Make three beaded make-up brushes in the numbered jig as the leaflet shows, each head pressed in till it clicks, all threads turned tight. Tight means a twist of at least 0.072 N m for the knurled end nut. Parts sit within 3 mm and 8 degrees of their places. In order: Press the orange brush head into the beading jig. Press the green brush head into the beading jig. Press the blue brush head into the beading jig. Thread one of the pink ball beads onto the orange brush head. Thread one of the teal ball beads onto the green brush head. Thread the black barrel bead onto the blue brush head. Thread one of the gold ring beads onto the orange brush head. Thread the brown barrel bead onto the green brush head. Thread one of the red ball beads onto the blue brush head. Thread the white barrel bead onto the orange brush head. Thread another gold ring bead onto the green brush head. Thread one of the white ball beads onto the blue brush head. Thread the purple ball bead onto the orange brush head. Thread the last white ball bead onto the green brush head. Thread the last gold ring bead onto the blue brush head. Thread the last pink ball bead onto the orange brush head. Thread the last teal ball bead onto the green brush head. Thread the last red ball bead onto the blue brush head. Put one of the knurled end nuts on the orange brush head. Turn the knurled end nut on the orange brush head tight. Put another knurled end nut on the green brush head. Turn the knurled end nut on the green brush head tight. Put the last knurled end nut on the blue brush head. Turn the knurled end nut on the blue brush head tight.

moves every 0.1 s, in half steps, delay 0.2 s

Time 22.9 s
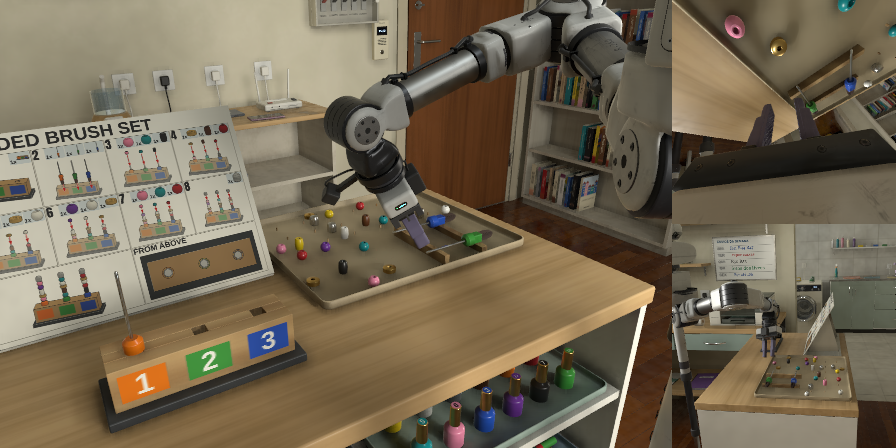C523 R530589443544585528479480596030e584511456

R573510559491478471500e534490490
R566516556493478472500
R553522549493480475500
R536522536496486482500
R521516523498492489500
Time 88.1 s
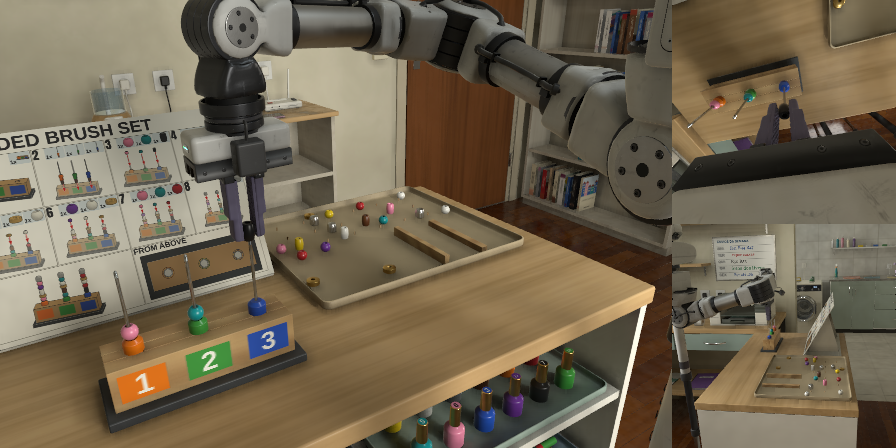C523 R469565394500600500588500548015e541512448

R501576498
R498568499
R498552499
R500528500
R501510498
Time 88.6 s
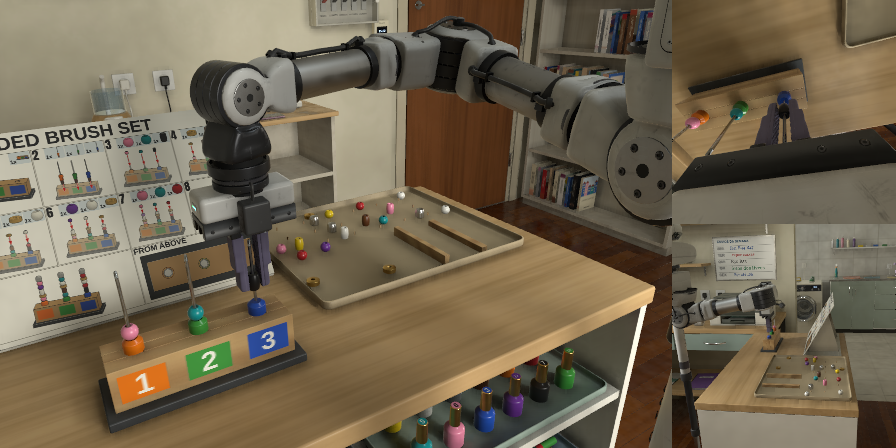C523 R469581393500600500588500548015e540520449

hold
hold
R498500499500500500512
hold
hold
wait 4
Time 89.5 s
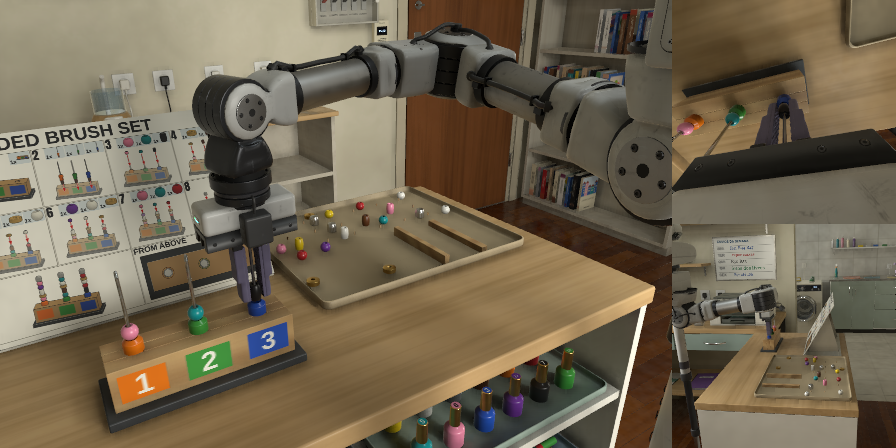C523 R470585393500600501588500548015e539522450

hold
hold
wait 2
R500484500
R500462500
R500432500e506462495
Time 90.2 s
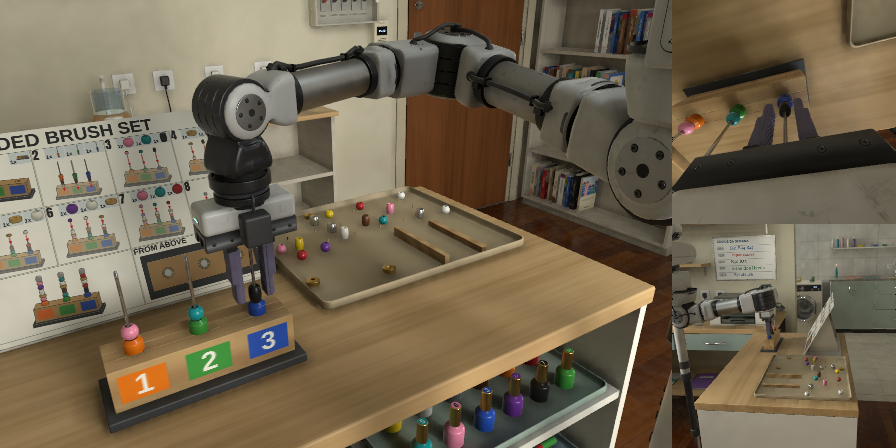C523 R469585393500600501588500548027e539522450

R503410500e508454493
R506398502e512448491
R508402509498496499500
R516434519498482499500
R522472531500470497504
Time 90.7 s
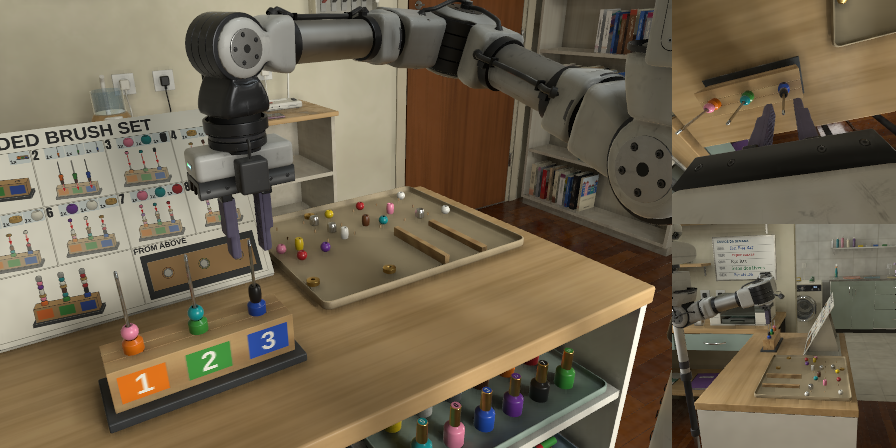C523 R470566393500600501588500548027e541513448

R524498538501464498500
R523510539500462500500
R520520540500460497500e533524519
R516530539500462497500e530524517
R512536538501462498500
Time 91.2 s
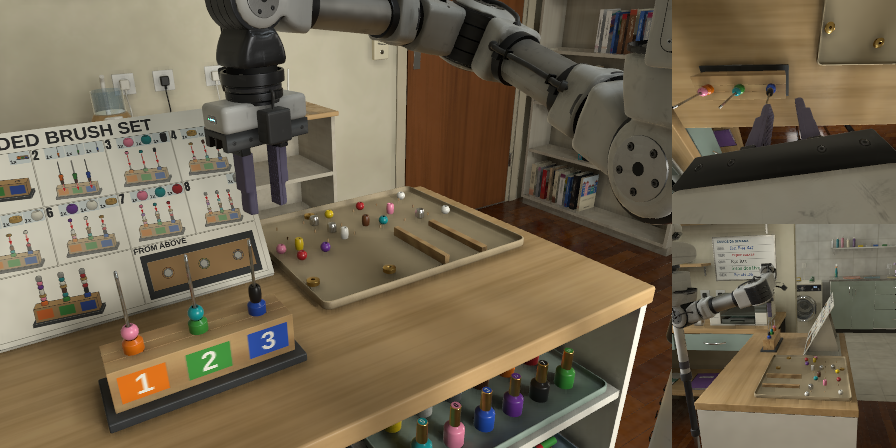C523 R475558401499600500573500569031e549513451

R510540537500462500500
R510540537498462499500
R511540535500462497500
R510542534501462498500
R508542536500462500500
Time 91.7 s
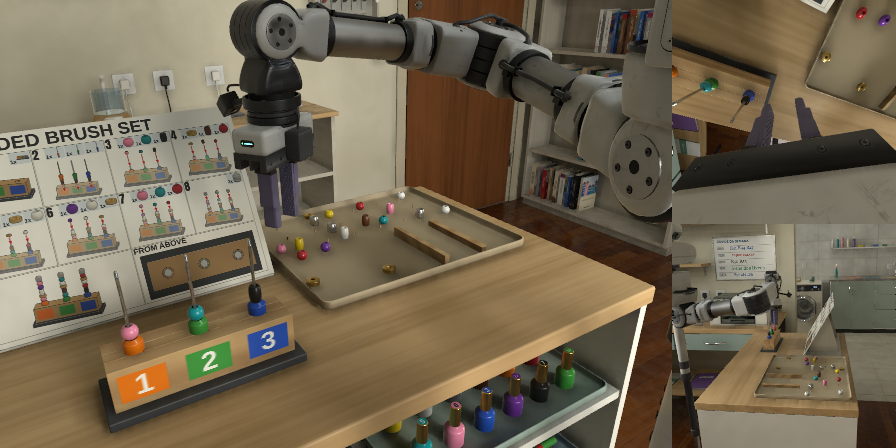C523 R478567410500600500548500588031e556521456

R508540536500462500500e524524508
R510540537500462500500e527522507
R508540536500462500500e527526507
R510540537500462497500e521526505
R510540537500462497500e524520505
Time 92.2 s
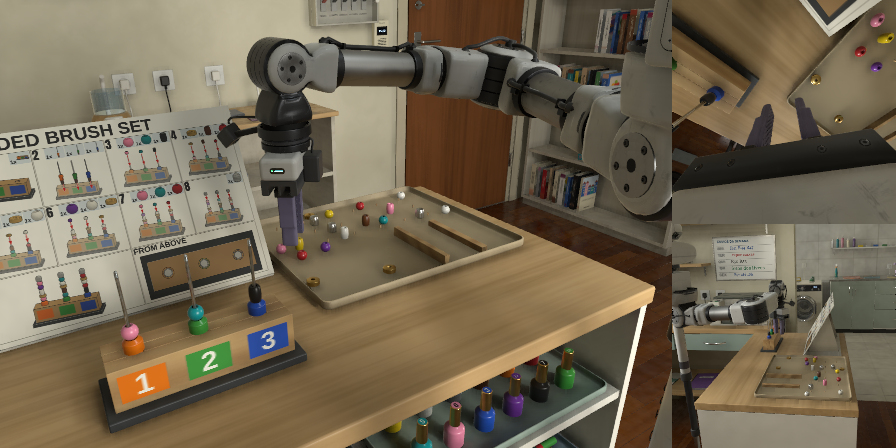C523 R480578420500600500511500599031e562529458

R508540536500462500500
R510542534500462500500
R508540536500462500500
R510538534500464500500
R509534532500468500500
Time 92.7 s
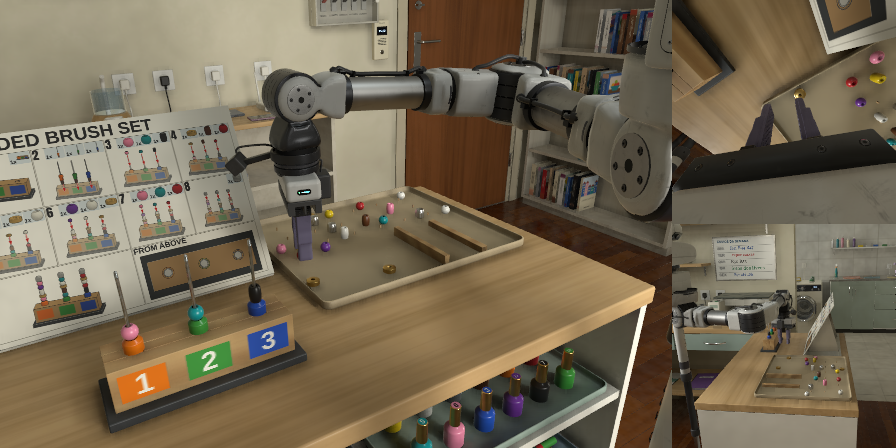C523 R483589430500600500476500597031e568536459

R506524522501476498500
R502516514500486500500
R501508506500494500500
hold
hold
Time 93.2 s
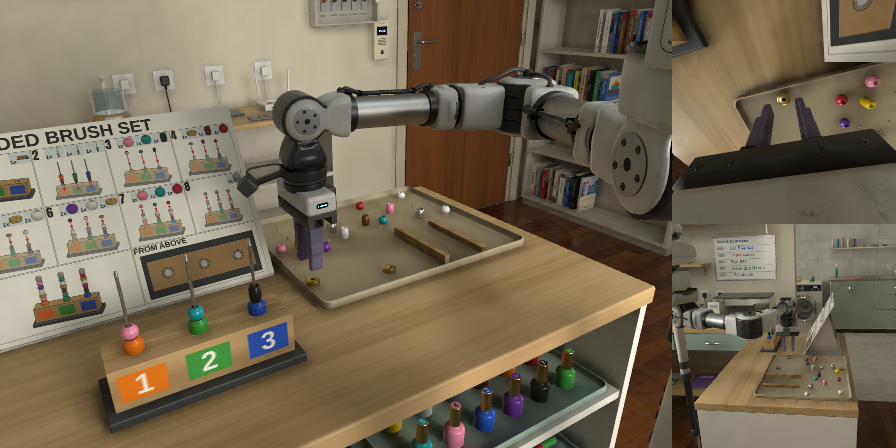C523 R484597436500600500453500588031e572540460

hold
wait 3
R501510498
R502520497
R501534498e498510499
R500542500
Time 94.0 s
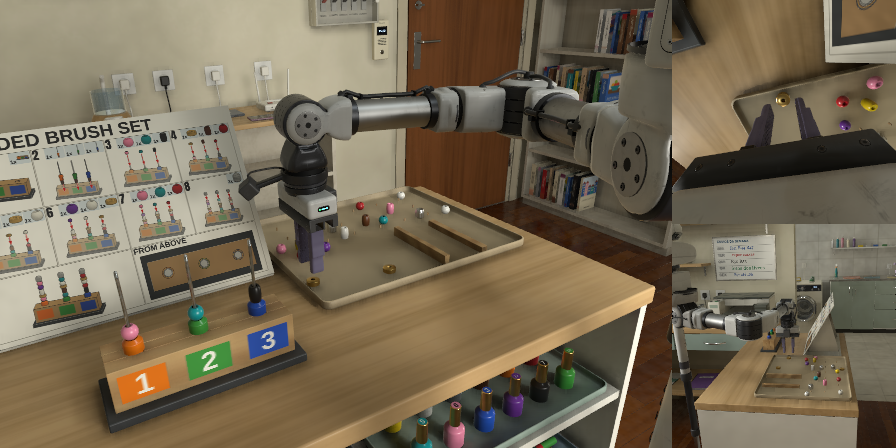C523 R485599436500600500452500588031e572541460

R500532500
R500514500
hold
R500500500500500500485
hold
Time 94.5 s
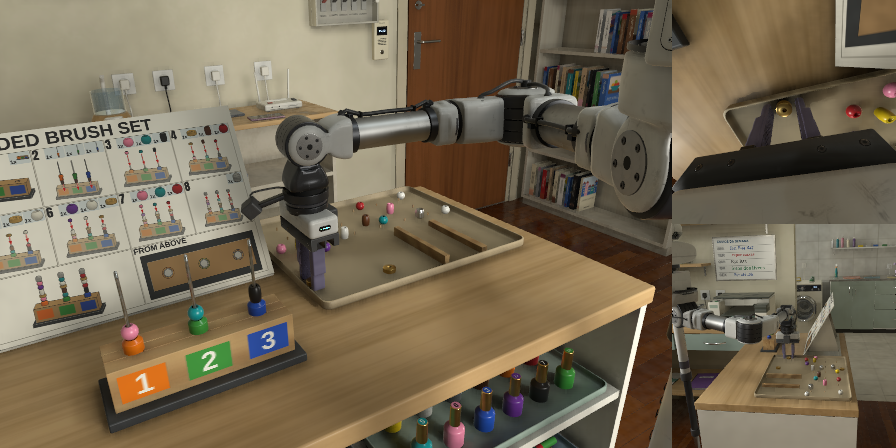C523 R485605436500600500452500588031e572544460

hold
hold
hold
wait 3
R500486500
R500468497
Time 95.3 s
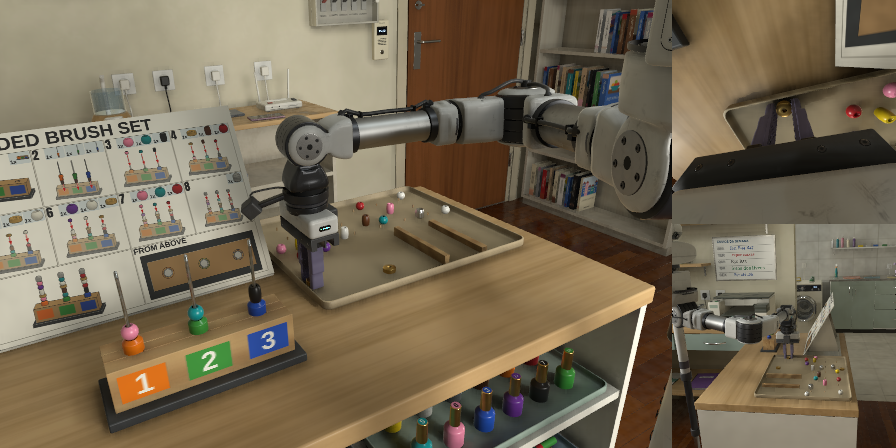C523 R485605436500600500452500588021e572544460

R495440489500504500500
R488420479500508500500e480456500
R478412462500516500500
R472416447500522500500
R468418442500524500500
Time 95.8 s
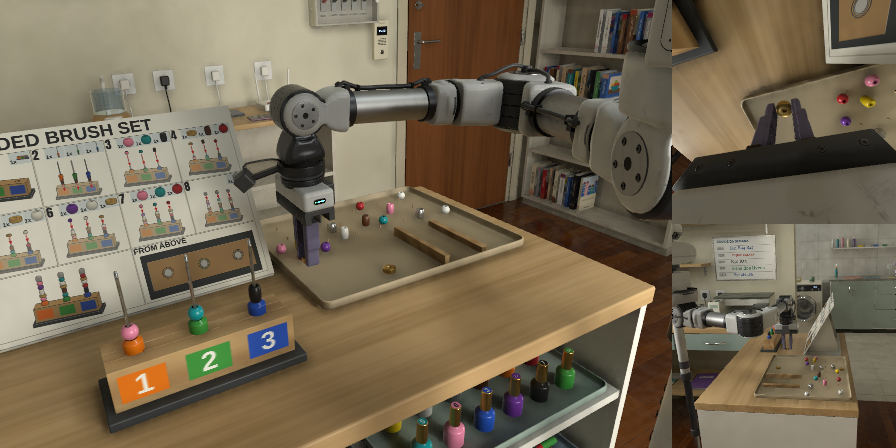C523 R483592433500600500456500590021e570539460

R467420441500524500500e445452487
R463422438499524502500e443450483
R459428435499526502500e435454477
R451438432500526500500e427458471
R446448428502526501500e423462466
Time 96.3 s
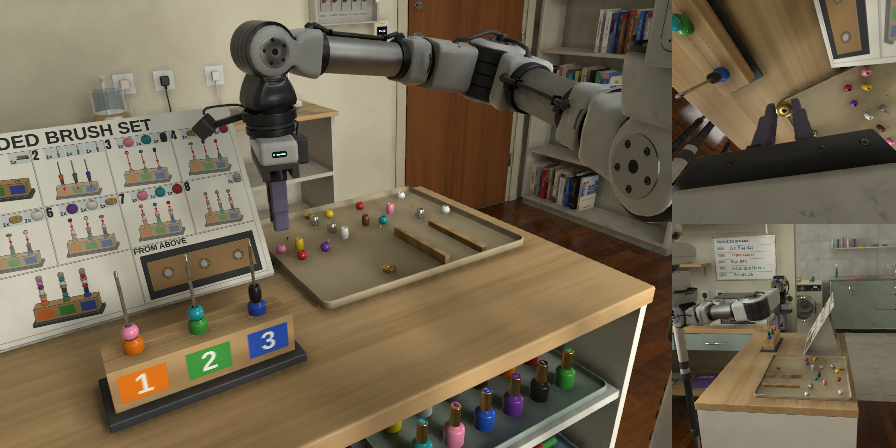C523 R476572420500600500474500597021e557526457

R440460426500526503500e422466460
R433472426500526503500e419474455
R428484425499526502500e418480450
R426492426499526502500e417486444
R425498427500524503500e422490440
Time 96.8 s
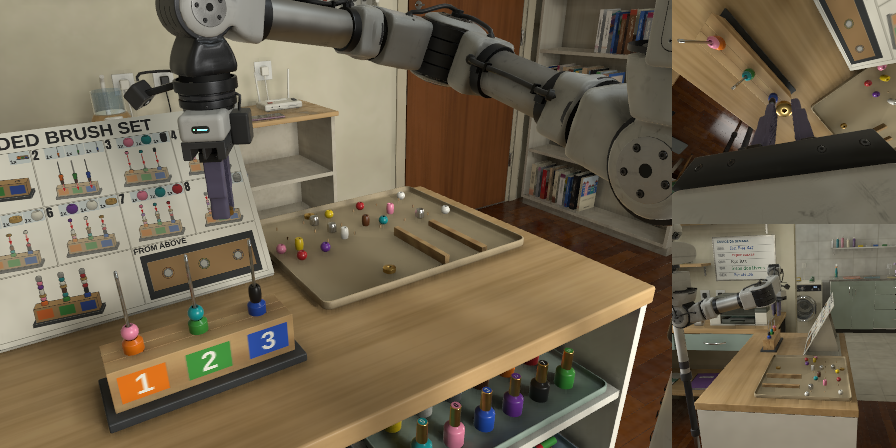C523 R461560401500600500498500600021e537517447

R425500427500524503500e426490436
R431500432500522503500
R438498439499520502500
R455500457499514502500
R473502473499508502500
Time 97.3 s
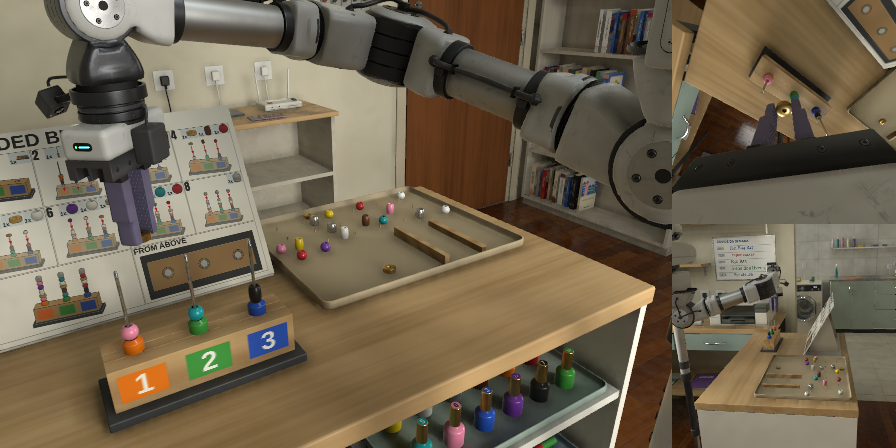C523 R442559382501600500521500598021e516514431

R487502488
hold
hold
hold
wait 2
R500500500500502500500
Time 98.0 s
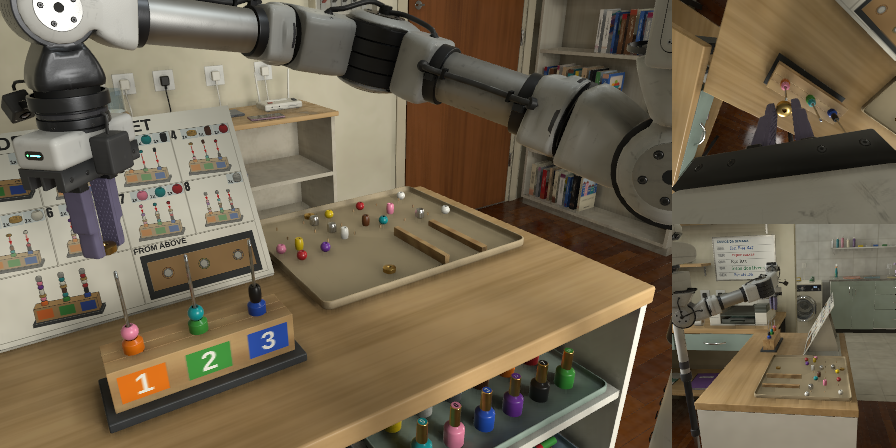C523 R435560375500600500527500596021e510514424

hold
hold
R504512501
R506524502
R505530504e504506508
R502532501
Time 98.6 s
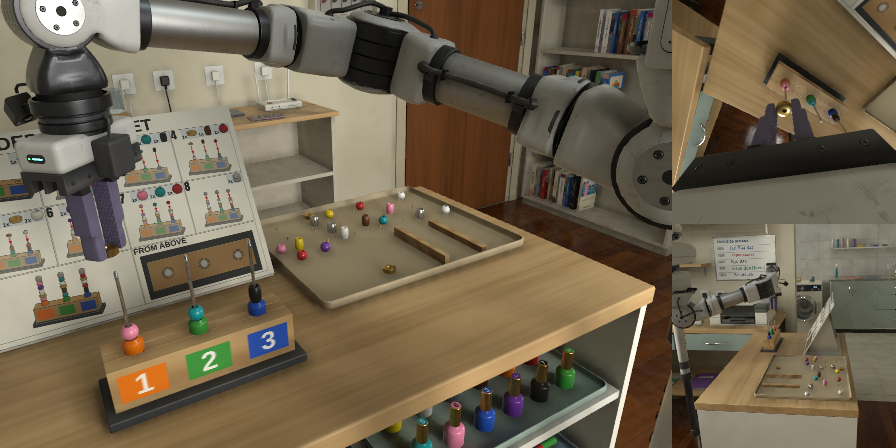C523 R436561375500600500528500596021e510515424

R500536500
R500542500
R500554500
R500562500
R501556498
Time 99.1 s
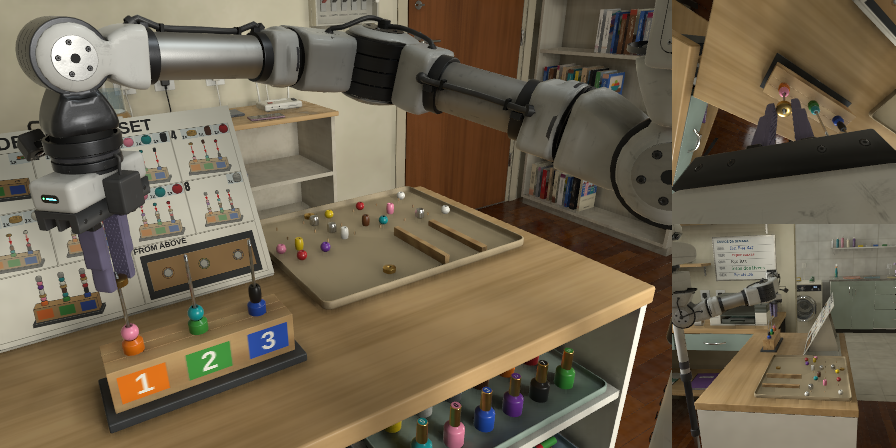C523 R436571375500600500528500596021e511519426

R498542499e497512500
R498522499e498500499
hold
hold
hold
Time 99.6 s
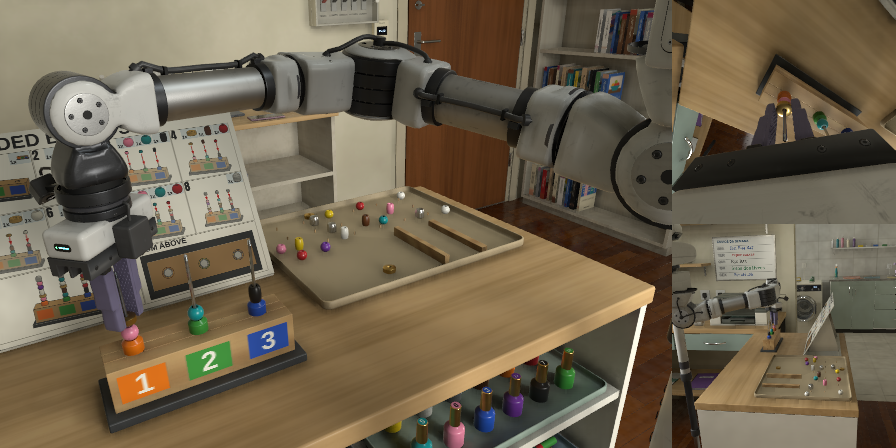C523 R437582375500600500528500596021e510524427

R498500499500500500510
hold
hold
hold
hold
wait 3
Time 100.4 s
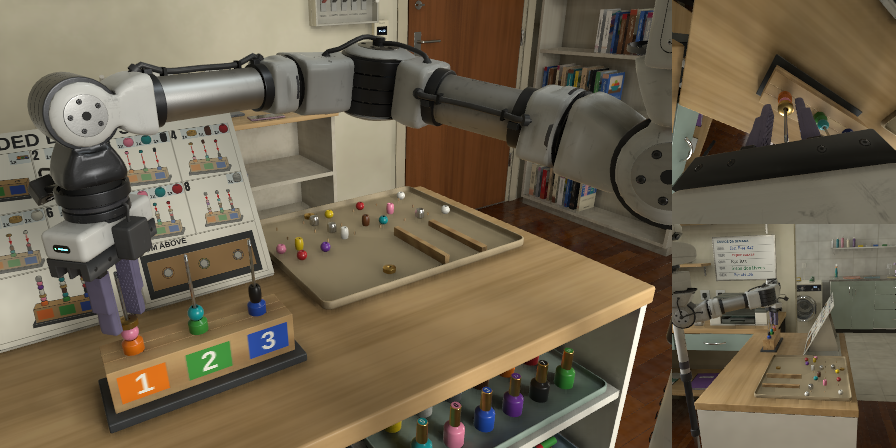C523 R436582375500600500528500596031e510524427

R500484500
R501462498
R501432498
R505412504
R518412523500506500500
R534428548500512500500e539462531
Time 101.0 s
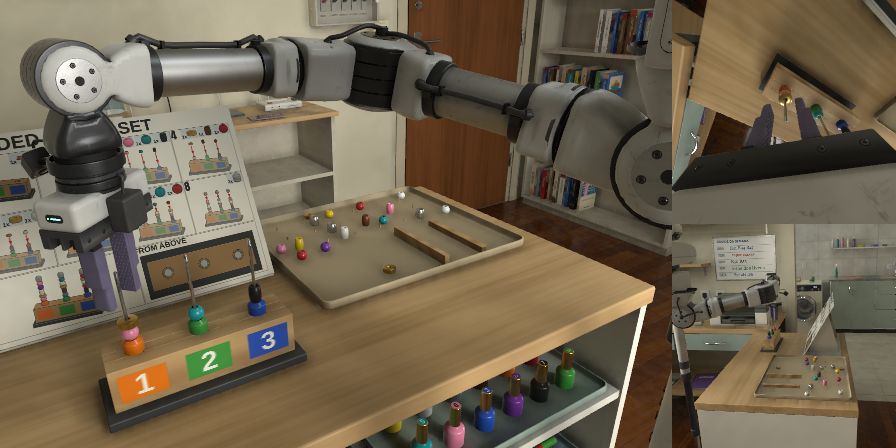C523 R436572375500600500528500596031e510521426

R549460571500516500500e559470551
R559486585500520500500
R562500591500522500500
R561500592501522498500
R561502592501522498500e579498551
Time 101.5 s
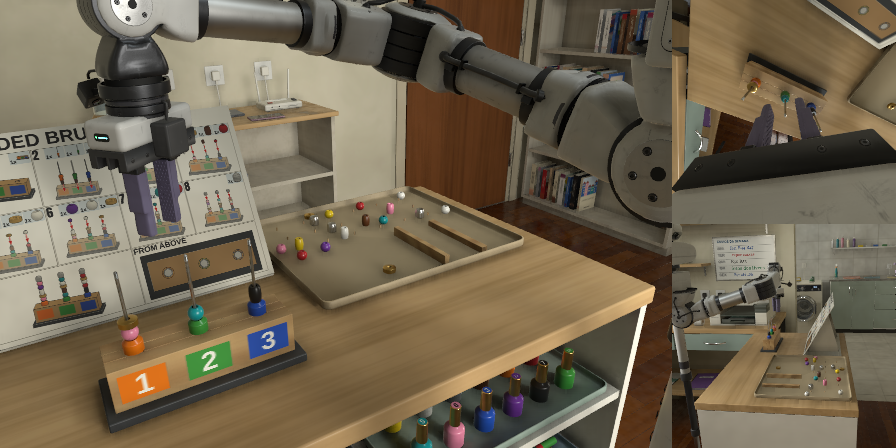C523 R446559388499600500539500592031e522513436

R562506591501524498494e584496547
R562512591500524500500
R560516591498522499500
R557522591500522497500
R555526590501522498500e577512527
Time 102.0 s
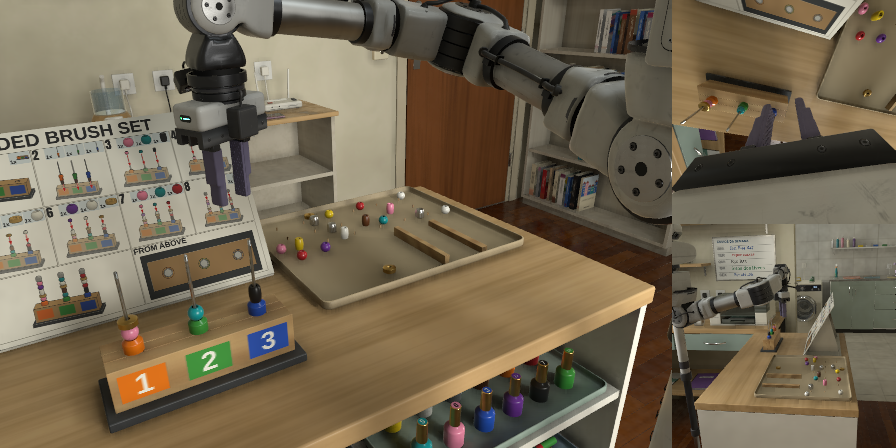C523 R463560415499600500559501581026e543514449

R554534589501522498500e575514523
R554538589500522500500e573516519
R552542588500522500500
R552544588500522500500
R550544587500522500500
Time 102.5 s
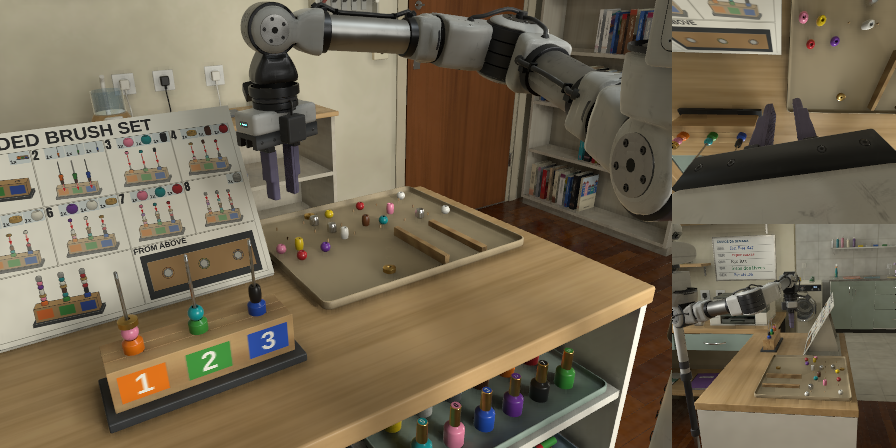C523 R476567436500600500572500569025e563519457

R550544587500522500500e555520506
R550544587501524498500
R551542590501524498500
R550542587500522500500
R550544587502522501500e543520499
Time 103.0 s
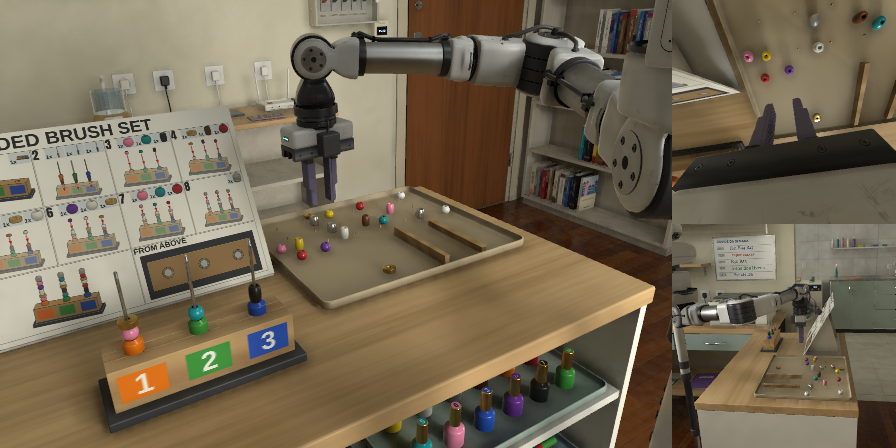C523 R490580462500600500586500551025e579525459

R550544587502522501500
R550542587502522501500
R547540582500520500500
R543536574500518500500e516516499
R531526553500514500500
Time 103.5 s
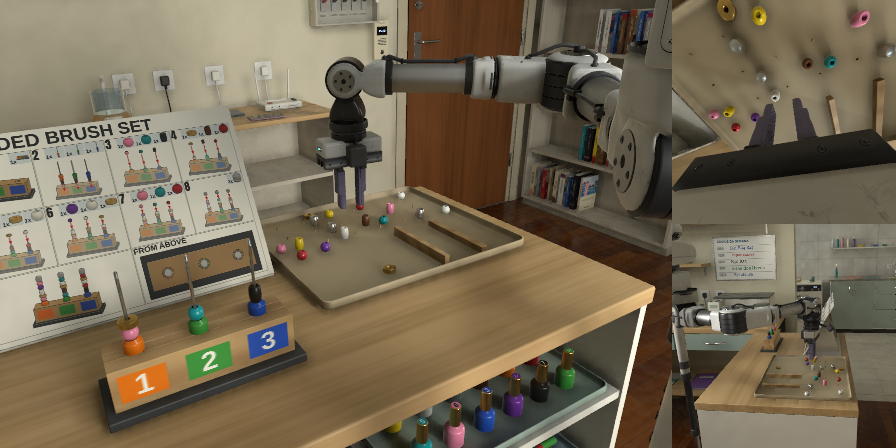C523 R503592485500600500595500532025e590532459

R520516534503510500500
R508508516
R504502505
R500500500500500500500
hold
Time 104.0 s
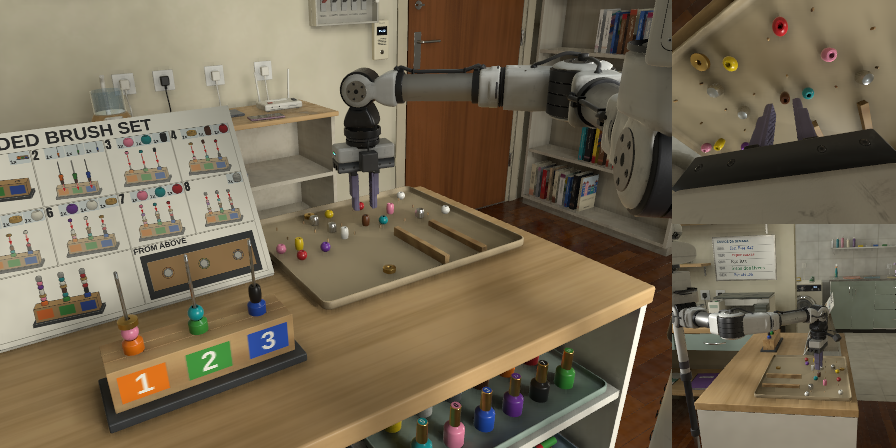C523 R509597495500600500597500524025e592535459

hold
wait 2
R500510500
R500522500
R500534500
R499536502
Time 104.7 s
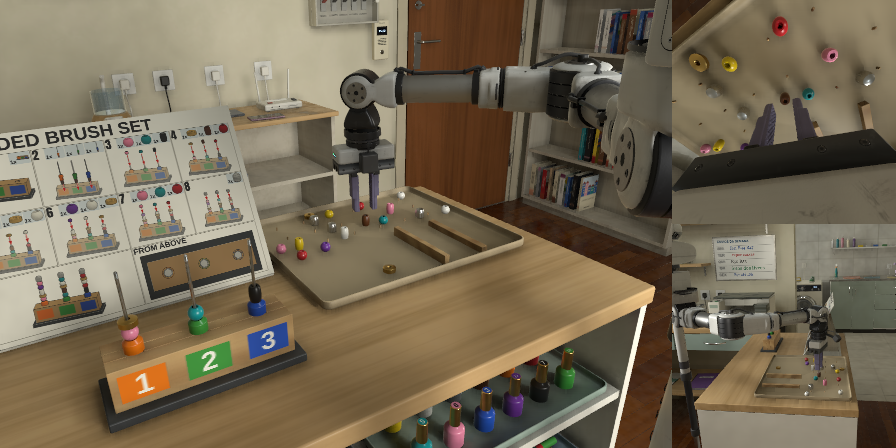C523 R509599495500600500597500524025e592535459

R500526503
R502512501
hold
hold
R500500500500500500485
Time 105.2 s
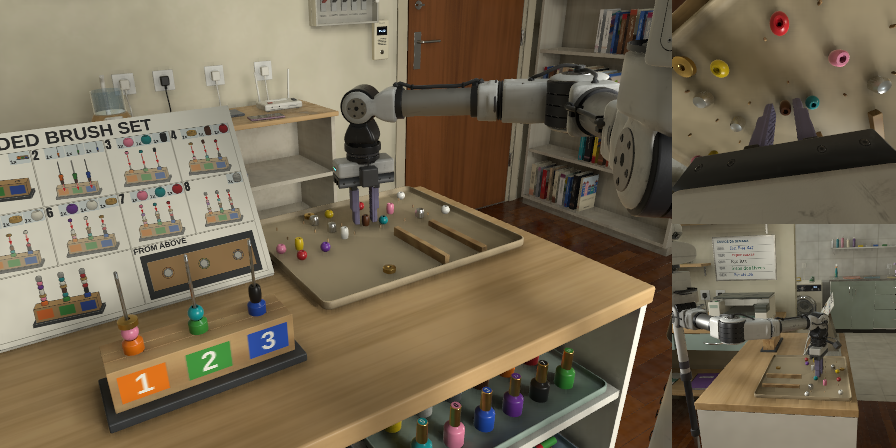C523 R509605495500600500597500524025e592539459

hold
hold
hold
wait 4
R500484500
R498466496e502478501
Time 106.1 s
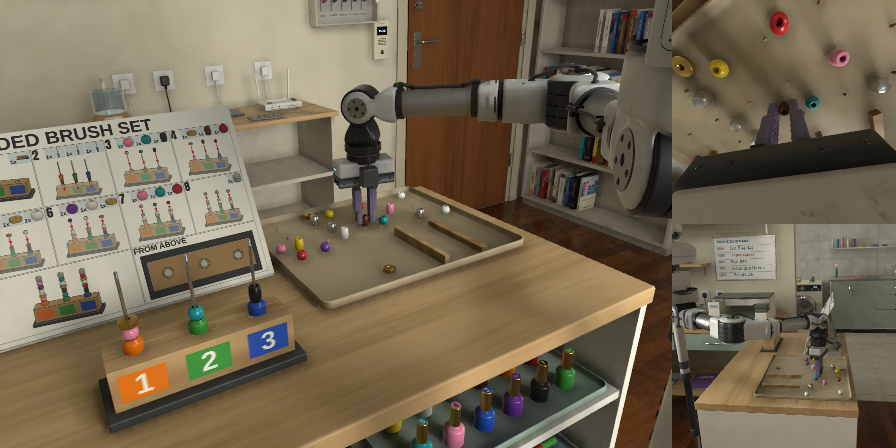C523 R509605495500600500597500524015e592539459

R490444480e497466500
R480434460e498462499
R467440436e490468500
R459452420e482476501
R454460411e477476501
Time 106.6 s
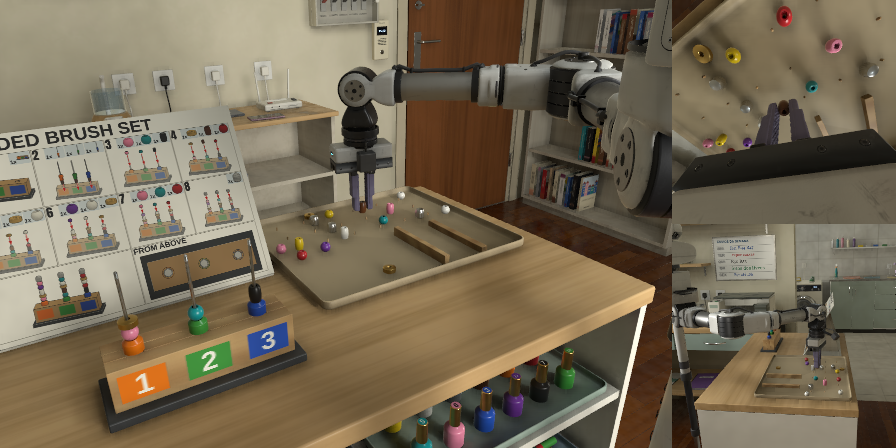C523 R508596492500600501597500524015e592533459

R454462411
R454462411
R455460412
R455460412e458474499
R452460413e452468497
